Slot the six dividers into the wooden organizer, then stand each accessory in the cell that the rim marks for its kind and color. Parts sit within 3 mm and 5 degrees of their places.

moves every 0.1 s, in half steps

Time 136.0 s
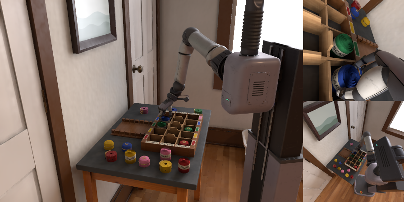C521 R515656586499600500413499452029t513511604i513566605m505538553r491536547e548541585

Rt499499500i500502500
R499492498t499498500i500503500
R499486498t500496500i500503500
R501474497t500495500i500504500m500499502r500499502
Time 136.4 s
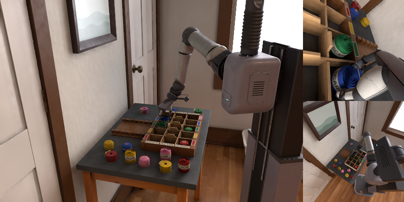C521 R515655586499600500413499452033t512509604i512570606m505538553r491536547e548540585

R499454498t501496500m500499505r500499504
R499432498t501498500r500499504
R489428517500506500500m500500505r500499505
R470442548500518500500m500500505r500499504e490468476
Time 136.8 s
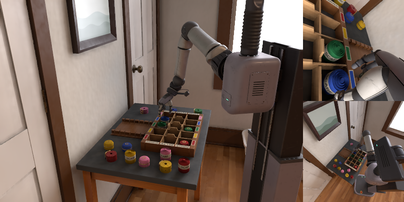C521 R515646587499600500412499452037t512505605i512573606m505537558r492535551e546532580

R454466580500536500500r500499504e494496494
R444488596499558498500e498514507
R441500599500574500500m500500501
R441506599500584500500
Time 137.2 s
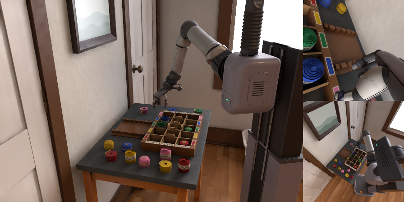C521 R507643601500600500403500477037t513505604i512573606m505537562r492534555e545533579

R441506597500588500500
R441508599500590500500
R441508599500590500500e500538517
R441508599500588500500
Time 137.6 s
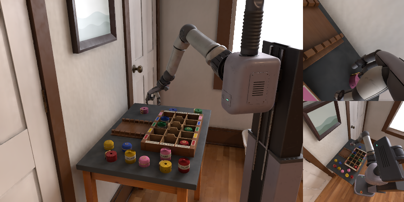C521 R497644617500600499403500526037t513505604i512573606m505537562r492534555e544538582

R442508596500588500500
R444508596502586499500
R449508585502578499500
R458506568500562500500
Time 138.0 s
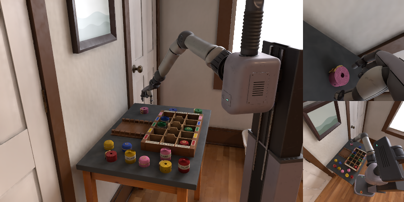C521 R487646633500600500426501568037t513505604i512573606m505537562r492534555e541546583

R473504545500544500500
R488500525
hold
hold
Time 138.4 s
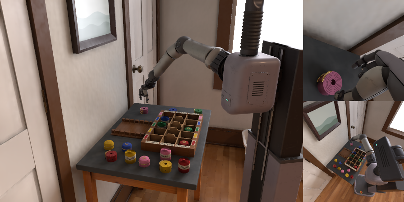C521 R484646639500600499441501580037t513505604i512573606m505537562r492534555e540552583

hold
hold
R501516497501500502500t500496500i500505500
R503536497
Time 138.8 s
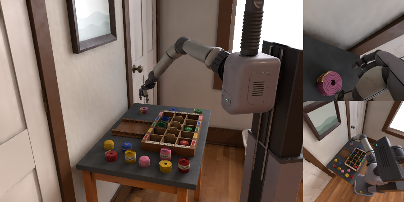C521 R484647639500600499441500581040t513503605i512575606m505537562r492534555e539552583

R505562496503500501500
R505574496
R503570497
R503554497
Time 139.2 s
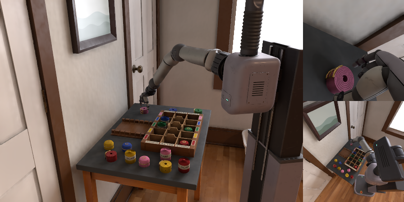C521 R484659639500600500441500580044t513501605i512578606m505537562r492534555e535561581

R504532499
hold
R501504497
hold
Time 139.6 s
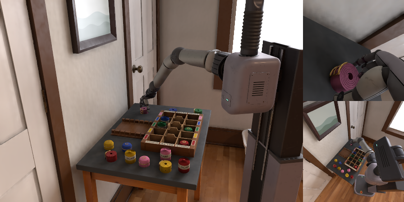C521 R484662639500600500441499581044t513501605i512578606m505537562r492534555e534565581

hold
hold
Rt500505500i500493500
R501496497i500490500
hold
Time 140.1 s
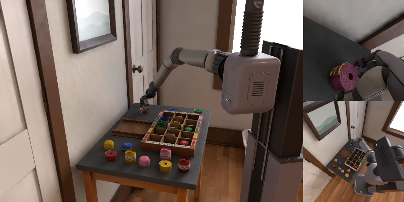C521 R484662639500600500441499581036t513505605i512571606m505537562r492534555e534565581

Rt500504500i500497500
Rt500503500
Rt501509500i501492499m500500499r500500498
Rt501515499i502485498m500500497
Rt501516499i502483498r500500497
R501486496t500519498i501482497m500500497
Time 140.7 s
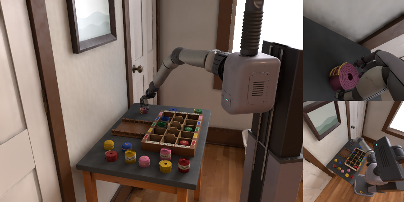C521 R484662639500600500441499581034t513507605i513569605m505537559r492534553e534565581

R501464496m500500497r500500498
R502432493t501519498r500500498
R507400491m500500497r500500498
R527398474
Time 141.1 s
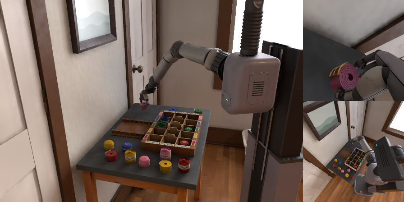C521 R484651638499600500441499580033t513507605i512568605m505537556r492534551e534557580

R561418451500504500500m500500498r500500498
R595446433500508500500m500500498r500501498
R615468424500512500500
R624482419502512499500
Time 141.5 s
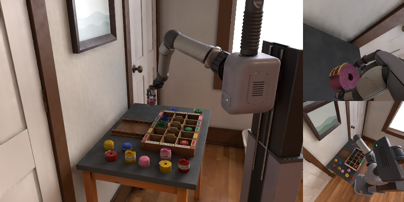C521 R498643627499600500443500582033t513507605i512568605m505537554r492535549e524542566

R627490414502512499500m500501499r500501499
R626496412502512499500
R625496408500510500500
R623502409499510498500
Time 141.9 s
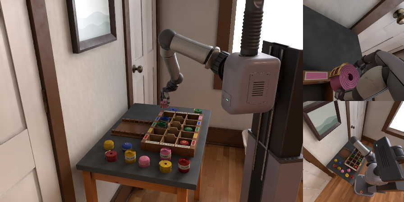C521 R518642613499600501449499586034t513507605i512568605m505538553r492535548e517540553

R623506409499508498500
R610514419499506498500
R588518436
R557516457
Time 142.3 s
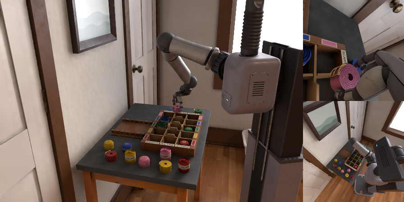C521 R535645601499600501451499587034t513507605i512568605m505538553r492535548e515543551

R532510476500502500500e495524504
hold
hold
hold
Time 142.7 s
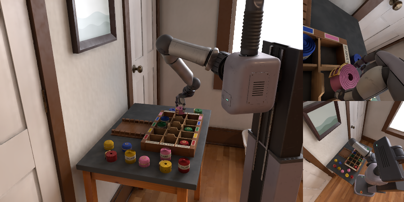C521 R538646599499600500452499588034t513507605i512568605m505538553r492535548e514545551

hold
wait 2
R499520498
R500540500t500519498r500501499
R500562500
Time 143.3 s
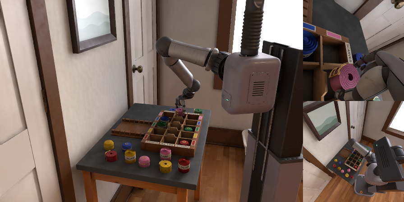C521 R538650599499600500452499588034t513507605i512568605m505538553r492536547e514548552

R500570500
R500562500
R501546497
R501524497
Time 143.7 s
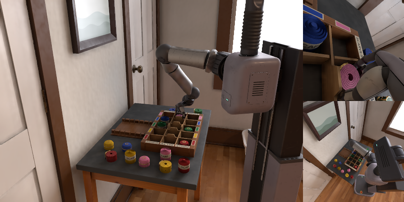C521 R538659599499600500452499588034t512507605i512568605m505538553r492536547e514557556

R501510497
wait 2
Rt501514499i502486499
R500498500t500505500i501495500
R500496500t500499500i500501500
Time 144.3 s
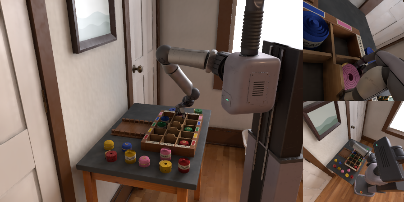C521 R538660599499600500452499588034t512507605i512569605m505538553r492536547e514558556

R500492500t500498500i499502500
R499480498t500497500i499503500
R501464497t500497500i500503500
R501442497
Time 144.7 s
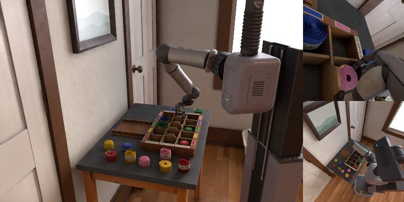C521 R538658599499600500452499588039t512503605i512572605m505538553r492536547e514556555

R499426504t501500500i500503500m500499502r500499502
R484432539500504500500i500502500m500499505r500499504
R468450579500508500500r500499504e515452507
R455472615499516498500t500501500m500500505r500499505
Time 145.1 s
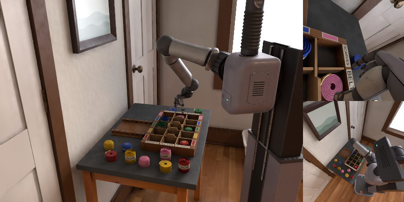C521 R536647604499600500454499589040t513503604i512574605m505537557r492535550e515546554

R449486632499524498500i501500500m500500505r500499504
R447492639501528497500r500499504
R449494634502530499500
R457496614502524499500m500500501
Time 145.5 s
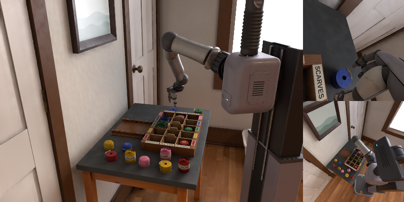C521 R527646626500600499466501594039t512504604i513574605m505537562r492534555e521543563

R468496585502520499500
R482496551
hold
hold
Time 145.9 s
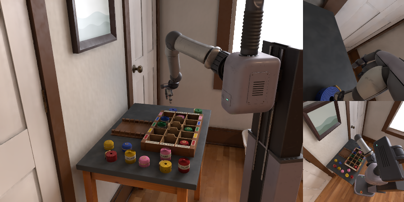C521 R523646637501600500475500597039t512504604i513574605m505537562r492534555e526544569

R498498501
hold
hold
B500502495
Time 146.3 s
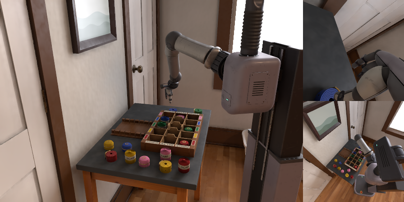C521 R523646638501600500475500597039t512504604i513574605m505537562r492534555e526544569

B499510482
B498522465
B498532449
B499538440
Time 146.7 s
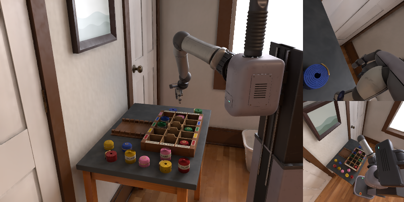C521 R543646635501600500486500599039t512504604i513574605m505537562r492534555e535544567

B499539438
B499535443
B499528455
B499517471
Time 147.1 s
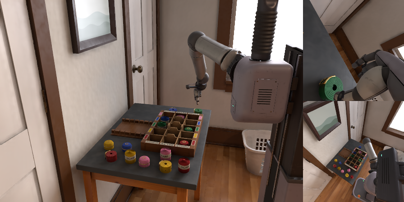C521 R568645628501600500502500600039t512504604i513574605m505537562r492534555e552544563

hold
hold
hold
hold
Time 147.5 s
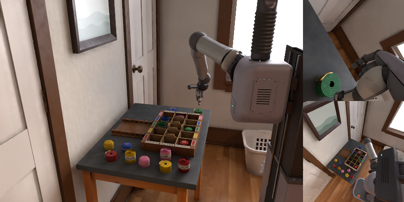C521 R569646629501600500502500600039t512504604i513574605m505537562r492534555e554544562

hold
hold
hold
hold
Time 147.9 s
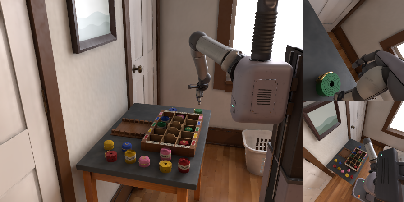C521 R569646628501600500502500600039t512504604i513574605m505537562r492534555e553544562

R501518497t500497500i500503500
R502538493
R504562492
R502576495501500502500
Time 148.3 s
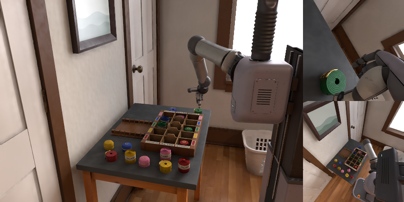C521 R570652628501600500502500600043t512501604i513577605m505537562r492534555e552549563

R502572495
R501558497
R501534497
R501516497
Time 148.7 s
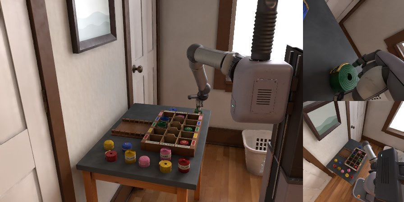C521 R570662628500600500503500600043t512501604i513577605m505537562r492534555e551558564

hold
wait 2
Rt500504500i500496500
Rt500510500i500495500
Rt500505500
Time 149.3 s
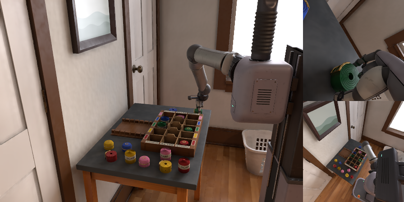C521 R570662628500600500503500600039t512504605i513574605m505537562r492534555e551559564

Rt500504500i500495500
Rt500498500i500499500
Rt500505500i500494500
Rt501512499i501488499m500500497r500500498
Rt501518498i501483498
R499494498r500500497
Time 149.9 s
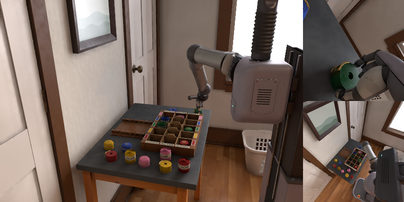C521 R570662628500600500503500600033t512508604i513570605m505537559r492534553e551559564

R499474498t501519498i501481498m500500497
R499448498r500500498
R496416495500498500500m500500497r500500498
R487394488500496500500m500500497r500500498
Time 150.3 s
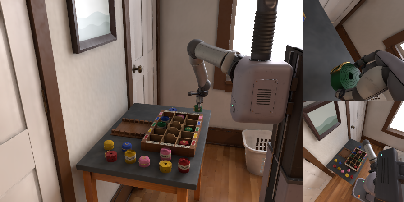C521 R569654627500600500502500600033t512508605i512570605m505537556r492534551e552553563

R458404466500488500500e479412459
R428430440500480500500m500500498r500500498
R402462420500472500500
R389482407500468500500m500501498r500501498
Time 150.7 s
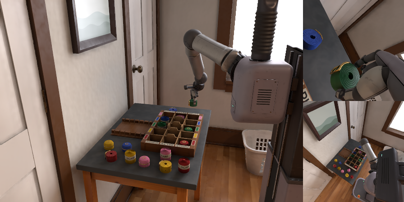C521 R558643618500600500491500600033t512508605i512570605m505537554r492534549e546541555

R392494396500466500500
R401498386500466500500
R415498377500468500500
R427498369500468500500r500501499e440498394
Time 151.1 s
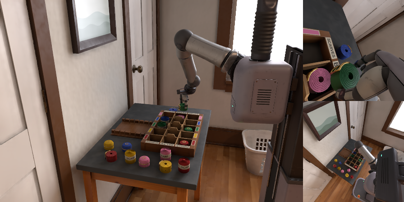C521 R542642600500600500472500596033t512508605i512570605m505538553r492535548e534539540

R437498361500470500500e449500389
R444500358500470500500e455500382
R451506358500474500500e466504383
R456510363500476500500e472510383
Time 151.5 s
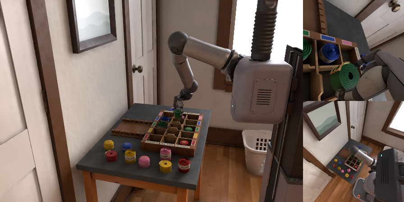C521 R532643577500600501457499590033t512508605i512570605m505538553r492536547e526539521

R464516385e480516399
R474518414497490499500e488518422
R484516448e492514454
Re497508478
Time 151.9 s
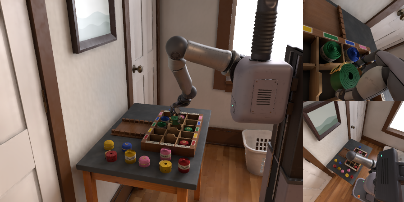C521 R528646564500600500452500588033t512508605i512570605m505538553r492536547e523542506

hold
hold
hold
R501516497
R504536499
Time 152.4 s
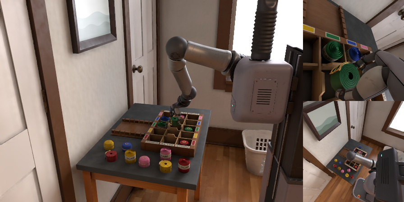C521 R528647564500600500452500588033t512508605i512570605m505538553r492536547e523543506

R504558499
R502568499
R501560497t500519497
R501546497
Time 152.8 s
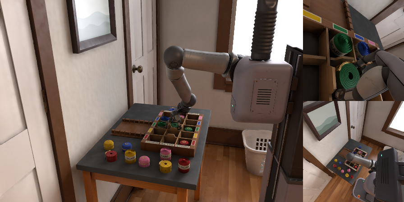C521 R528657564500600500452501588033t512508605i512570605m505538553r492536547e520553507

R501526497
hold
hold
hold
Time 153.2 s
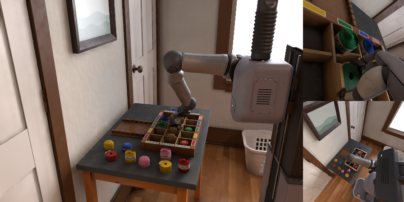C521 R528660564500600500452500588033t511509604i512570605m505538553r492536547e520556508

Rt501521497i502478496
Rt502525496i503475495e503488522
Re510472554
R502498499e517458579
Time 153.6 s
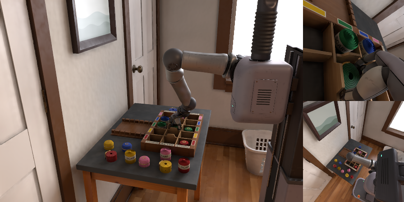C521 R528660563500600500452500588033t511508604i513569605m505538553r492536547e520554510

Rt501523496i502478496e523454591
Rt502522497i502479497e528454594
Rt501521497i501480497e536462598
Rt501520497i501481497e542468597
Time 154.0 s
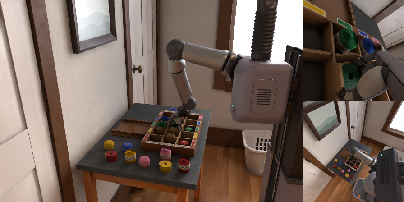C521 R528660564500600500452500588033t511508604i513569605m505538553r492536547e524547525

Re553472602
Rt501510499i501490499e545480582
R499496498t500501500i501500500
R499494498t500499500i501501500e517492524
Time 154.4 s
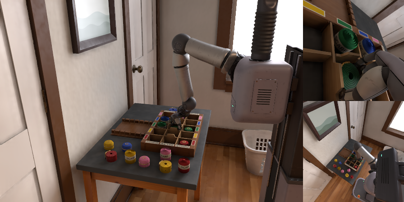C521 R528660564500600500452500588035t512507604i513571605m505538553r492536547e531543539

R501492496t500497500i501502500e507494508
R501486497t500496500i500503500e508486504
R501474497i500503500e508476497
R502454499t500497500m500500501r500499501e514456491
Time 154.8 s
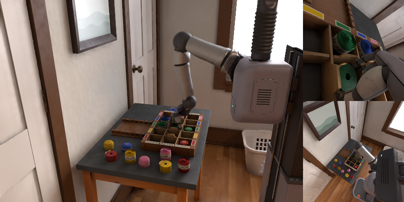C521 R528657564500600500452500588039t512504604i513574605m505538553r492536547e533541540

R501432497m500499503r500499503e521432482
R492426477e520428466
R476440443503496501500t501500500i499500500m500499505r500499504e499442437
R455462408502490499500t501501500m500500505r500499504
